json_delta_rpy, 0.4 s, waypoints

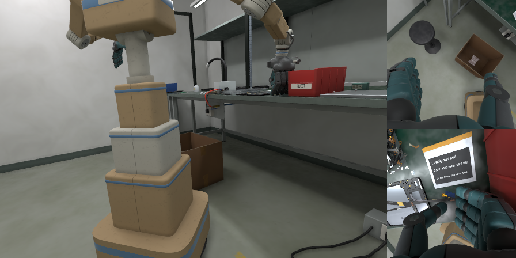R 378 -630 791, 13 8 -99, -87 -46 -15, 19, tips 0 -24 180, 43 21 183, 14 21 183, -14 21 183, -43 21 183. L 607 462 1064, 44 0 -90, -1 -100 0, 156, tips 0 97 180, 43 -93 183, 14 -93 183, -14 -93 183, -43 -93 183. Camera -862 -531 858, 93 31 -22, 30 -95 -7

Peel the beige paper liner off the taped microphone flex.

{"right": {"position": {"x": 22.3, "y": -26.5, "z": -0.8}, "rotation": {"roll": -1.7, "pitch": 2.0, "yaw": 0.0}, "thumb": {"thumb_x": 0.0, "thumb_y": -0.2, "thumb_z": -0.1}, "index": {"index_x": 0.0, "index_y": 0.1, "index_z": 0.0}, "middle": {"middle_x": 0.0, "middle_y": 0.1, "middle_z": 0.0}, "ring": {"ring_x": 0.0, "ring_y": 0.1, "ring_z": 0.0}, "little": {"little_x": 0.0, "little_y": 0.1, "little_z": 0.0}}, "left": {"position": {"x": 0.0, "y": 0.2, "z": -0.1}, "rotation": {"roll": 0.0, "pitch": 0.1, "yaw": 0.0}, "index": {"index_x": 0.0, "index_y": -0.1, "index_z": 0.0}, "middle": {"middle_x": 0.0, "middle_y": -0.1, "middle_z": 0.0}, "ring": {"ring_x": 0.0, "ring_y": -0.1, "ring_z": 0.0}, "little": {"little_x": 0.0, "little_y": -0.1, "little_z": 0.0}}}
